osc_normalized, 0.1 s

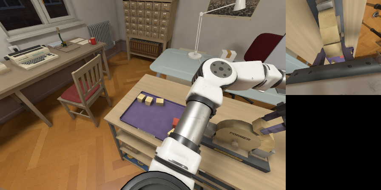R 624 -384 209, 8 33 -94, -97 23 0, 49. Base. Camera 250 21 617, 70 19 -68, 26 -97 0

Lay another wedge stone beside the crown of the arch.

[0.002, 0.004, -0.015, 0.000, 0.000, 0.000, 0.32, 0.000, 0.000, 0.000]
